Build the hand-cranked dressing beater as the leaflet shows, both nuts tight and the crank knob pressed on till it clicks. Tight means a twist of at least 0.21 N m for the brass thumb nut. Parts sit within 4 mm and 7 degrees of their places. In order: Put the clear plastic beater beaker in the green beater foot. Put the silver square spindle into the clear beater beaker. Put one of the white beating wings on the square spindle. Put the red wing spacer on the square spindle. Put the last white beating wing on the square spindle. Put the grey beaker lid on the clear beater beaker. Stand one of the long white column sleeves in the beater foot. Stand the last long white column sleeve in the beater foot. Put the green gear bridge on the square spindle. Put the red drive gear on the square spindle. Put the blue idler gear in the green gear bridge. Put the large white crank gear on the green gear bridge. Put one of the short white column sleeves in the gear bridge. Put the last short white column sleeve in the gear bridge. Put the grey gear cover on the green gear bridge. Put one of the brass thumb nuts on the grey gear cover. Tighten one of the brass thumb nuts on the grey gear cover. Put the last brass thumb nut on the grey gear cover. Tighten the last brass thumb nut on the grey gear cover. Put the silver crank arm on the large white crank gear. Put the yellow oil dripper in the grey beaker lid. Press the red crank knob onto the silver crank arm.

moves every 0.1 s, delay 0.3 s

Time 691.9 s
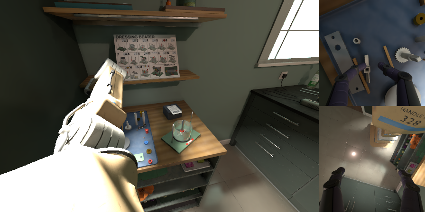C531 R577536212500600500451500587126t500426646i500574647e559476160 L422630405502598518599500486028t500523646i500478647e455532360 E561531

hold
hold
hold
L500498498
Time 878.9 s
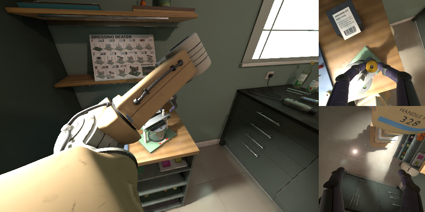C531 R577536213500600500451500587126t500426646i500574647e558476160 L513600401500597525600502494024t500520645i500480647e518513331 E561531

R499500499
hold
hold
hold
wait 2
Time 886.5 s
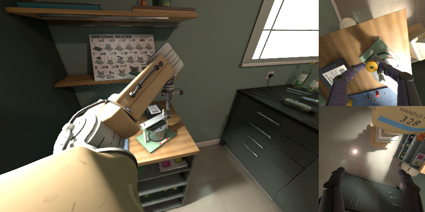C531 R577536212500600500451500587126t500426646i500574647e559476160 L513600401500600500511500401032t500525646i500476646e504518347 E561531

L499498498500449501500
L500498498501450501500t500495500i500504500
L500498498501448500500
L500497498501455500500i500504500
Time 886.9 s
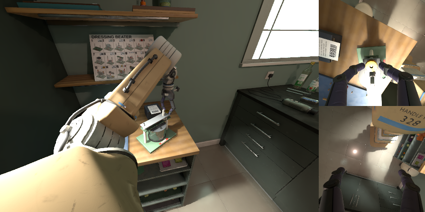C531 R577536212500600500451500587126t500426646i500574647e559476160 L513600401500600499576499435032t500525646i500476646e502514346 E561531

L499498498500476500500t500499499i500504499
L499498499500502500500t500495498i500510497
L500498499500526500500t500492497i500513495e501504501
L500498499501544500500t500496499i500507498
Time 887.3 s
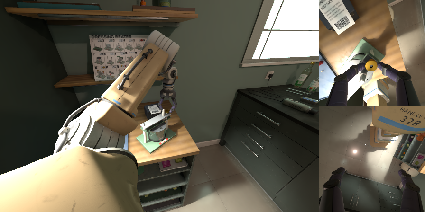C531 R577536212500600500451500587126t500426646i500574647e559476160 L513600400500600499600500491027t500521646i500477647e500511345 E561531

L500498498500550500500t500495499i500508498
L500498498500552500500t500494498i500509497
L500498498500552500500t500493498i500511497
L500498498500552500500t500495498i500509497
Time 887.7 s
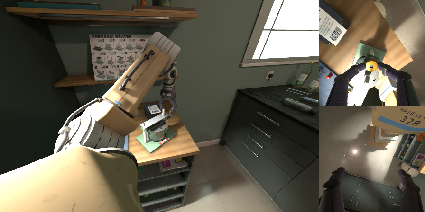C531 R577536212500600500451500587126t500426646i500574647e559476160 L513600401500600500580500440025t500521646i500478646e502513345 E561531

L500498498500550500500t500499500i500502500
L499498498500545500500t500502500i500498500e500507504
L499498498499524500500t500503500i500496500
L499499498499499500500i500497500
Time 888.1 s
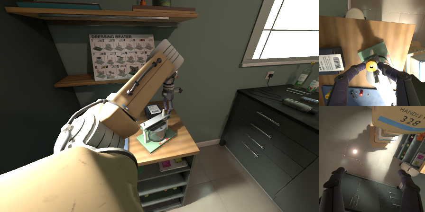C531 R577536212500600500451500587126t500426646i500574647e559476160 L513600401499600500515500401025t500521646i500479646e505518346 E561531

L499499498500474500500
L499498498501457499500t500502500
L499498498501450500500
L499498498500449500500
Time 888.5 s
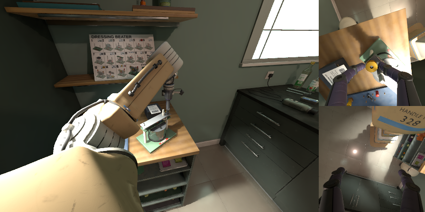C531 R577536212500600500451500587126t500426646i500574647e559476160 L513600401499600499511500401032t500524646i500475646e504518346 E561531

L499498498500450500500
L499498498500449500500t500495500i500505500
L500498498501450500500
L500498498501455500500
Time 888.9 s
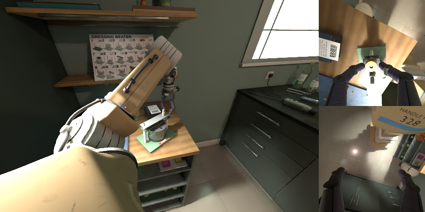C531 R577536212500600500451500587126t500426646i500574647e559476160 L513600401500600499577500436033t500525646i500475646e502514346 E561531

L500498498500475500500t500498499i500505498
L500498499500501500500t500494498i500512496
L500498499501526500500t500492497i500514495e502503501
L500498499501543500500t500496499i500508498
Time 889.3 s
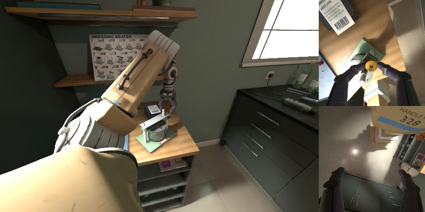C531 R577536212500600500451500587126t500426646i500574647e559476160 L513600400500600499600500491027t500521646i500478647e500511345 E561531

L500498498500551500500t500496498i500510497
L500498498500551500500t500495498i500511496
L500498498500552500500t500493498i500513496
L500498498500551500500t500495498i500510497
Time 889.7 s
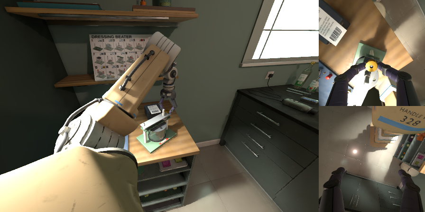C531 R577536213500600500451500587126t500426646i500574647e559476160 L513600401500600500580500440025t500520645i500478646e502513345 E561531

L500498498500550500500t500499500i500502500
L499498498500546500500t500501500i500498500
L499498498499528500500t500502500i500497500
hold
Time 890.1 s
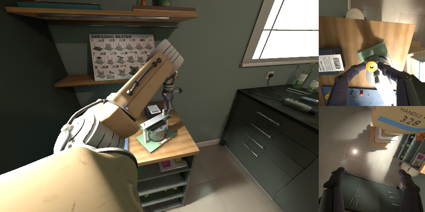C531 R577536212500600500451500587126t500426646i500574647e559476160 L513600401500600500515500401025t500521645i500479646e505518346 E561531

L498498498500501500500
hold
hold
L500498498500499500500t500501500
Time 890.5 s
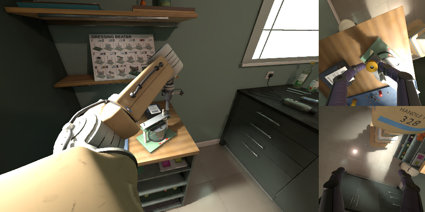C531 R577536212500600500451500587126t500426646i500574647e559476160 L513600401500600500490500401030t500523645i500476646e504520347 E561531

L500499498500496500500t500502500e498497500
L499499498500490499500
L499498498501473499500
L499498498501456500500i500499500
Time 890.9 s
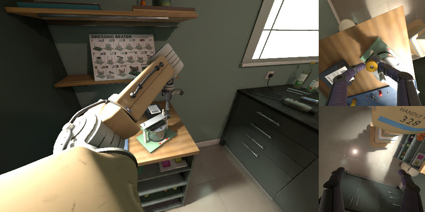C531 R577536212500600500451500587126t500426646i500574647e559476160 L513600401500600500493500400031t500524645i500476646e504519347 E561531

L500498498500450500500
L499498498500450500500
L499498498500449500500
L499498498500449500500t500496500i500504500
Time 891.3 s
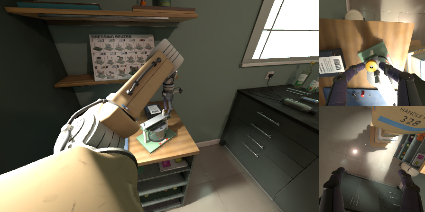C531 R577536212500600500451500587126t500426646i500574647e559476160 L513600401500600500547500412033t500525645i500475646e503516346 E561531

L500498498500448501500
L500498498501454501500i500504500
L500498498501477500500t500501500i500502499
L500498499501501500500t500497499i500508498
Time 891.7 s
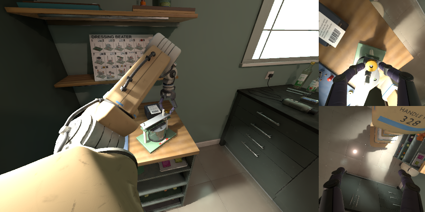C531 R577536212500600500451500587126t500426646i500574647e559476160 L513600400500600499596500471028t500522645i500477646e501512345 E561531

L500498499500526500500t500493498i500513496e500503502
L500498499500544500500t500496499i500508498
L500498499500551500500t500495499i500509497
L500498498500552500500i500511497
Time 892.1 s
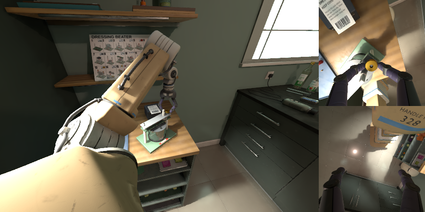C531 R577536212500600500451500587126t500426646i500574647e559476160 L513600400500600500597500475026t500521645i500478646e501511345 E561531

L500498498500552499500t500493498i500512496
L500498498500551500500t500495498i500509497
L500498498500551500500t500499499i500503499
L499498498499545500500t500501500i500498500
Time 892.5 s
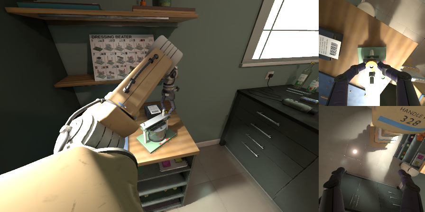C531 R577536212500600500451500587126t500426646i500574647e559476160 L513600401500600500551500414025t500520645i500479646e503515346 E561531

L499498497499524500500t500502500i500497500
L498499498500500500500
L499499498500474500500
L499498498500456500500t500501500e495490498
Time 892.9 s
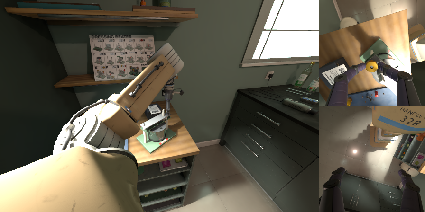C531 R577536212500600500451500587126t500426646i500574647e559476159 L513600400500600500493500400028t500522645i500477646e504519347 E561531

L499498498501450500500t500502500
L499498498501448500500
L499498498500449500500
L499498498500449500500t500496501i500504501
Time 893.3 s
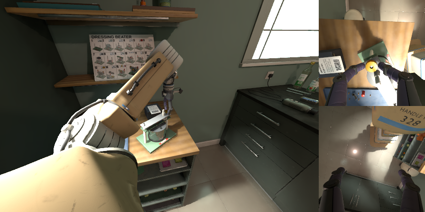C531 R577536212500600500451500587126t500426646i500574647e559476160 L513600401500600500547500412031t500524645i500476646e503516346 E561531

L500498498501449500500t500496501
L500498498501454500500t500496500i500504500
L500498498500476500500t500499499i500504498
L500498499500501500500t500495498i500510496
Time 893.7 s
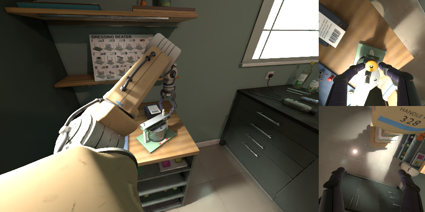C531 R577536212500600500451500587126t500426646i500574647e559476160 L513600400500600500596500470028t500522646i500477647e501512345 E561531

L500498499500526500500t500491496i500516494
L500498498501544500500e504506501
L500497498501551500500t500491497i500516495
L500497498500552500500
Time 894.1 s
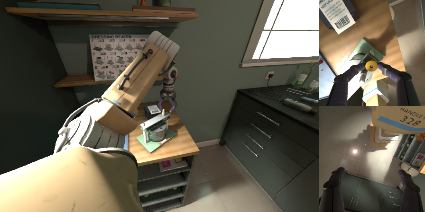C531 R577536212500600500451500587126t500426646i500574647e559476160 L513600401500600500597500474025t500520645i500479646e501512345 E561531

L500498498500551500500
L500498498500551500500t500494498i500512496
L500497498500551500500t500498499i500503499
L500498498499547500500t500501500i500498500
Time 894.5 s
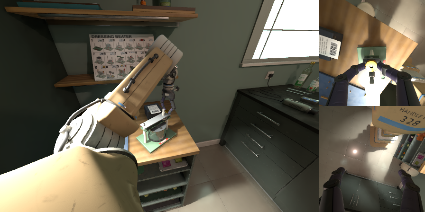C531 R577536212500600500451500587126t500426646i500574647e559476160 L513600400500600500551500414024t500520645i500479646e504515345 E561531

L500498498499528500500t500502500i500497500
hold
L498498498500501500500
hold
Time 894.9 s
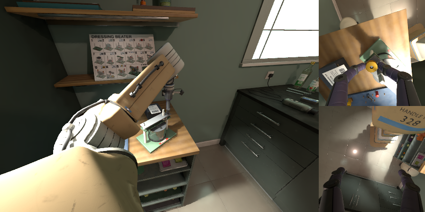C531 R577536212500600500451500587126t500426646i500574647e558476160 L513600400500600500491500400028t500522645i500477646e505519347 E561531

hold
L499499498500499500500t500501500
L499499498500496499500t500502500
L499499498501490499500
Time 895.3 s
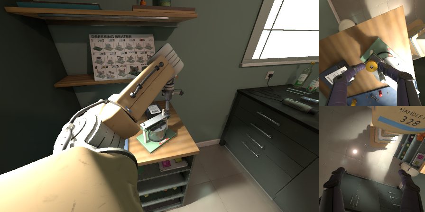C531 R577536212500600500451500587126t500426646i500574647e558476160 L513600401500600500490500400030t500523645i500476646e504519347 E561531

L499498498501473500500e498492498
L500498498500457500500i500499500
L500498498500450500500
L499498498500448500500
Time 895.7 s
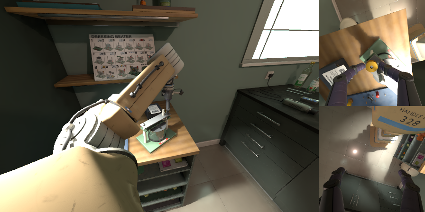C531 R577536212500600500451500587126t500426646i500574647e558476160 L513600401500600500511500401032t500524645i500476646e504517346 E561531

L499498498500449500500
L499498498501449500500t500496500i500504500
L499498498501449501500
L500497498500456500500i500504500
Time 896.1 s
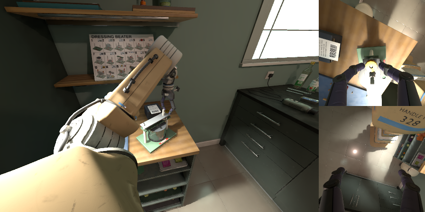C531 R577536212500600500451500587126t500426646i500574647e558476160 L513600400501600500577499436033t500525645i500475646e502513345 E561531

L500498498500476500500t500499500i500503499
L500498499501500500500t500495498i500509497
L500498499501526500500t500492497i500514495
L500498499500544500500t500494498i500510497e504507502
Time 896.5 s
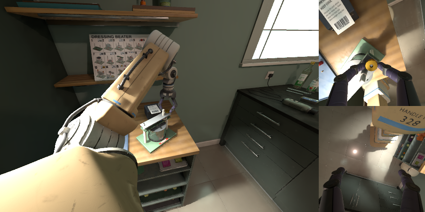C531 R577536212500600500451500587126t500426646i500574647e558476160 L513600400500600500600500491027t500522646i500477647e500511345 E561531

L500498499500550500500t500494499i500512497
L500498498500551500500t500493498i500513496
L500498498500552500500t500492497i500515495
L500498498500552500500t500494498i500511497
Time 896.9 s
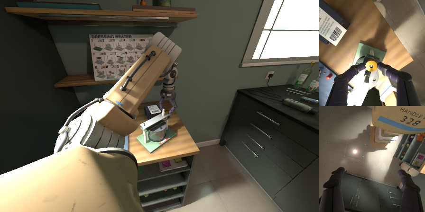C531 R577536213500600500451500587126t500426646i500574647e559476160 L513600401500600500581500441025t500520645i500479646e502513345 E561531

L500498498500552500500t500498499i500503499
L500498498500545500500t500502500i500499500
L500498498500525500500t500503500i500497500
L499498498499499500500t500502500i500498500
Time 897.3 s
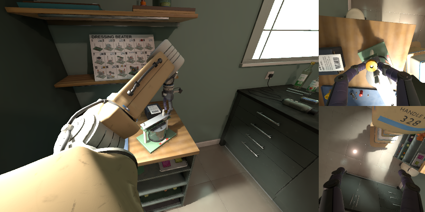C531 R577536212500600500451500587126t500426646i500574647e559476160 L513600401500600501516501401025t500521645i500479646e505518346 E561531

L498499498500474500500e495493500
L499499498500456499500
L499498497500450500500t500501500
L499498498500449500500
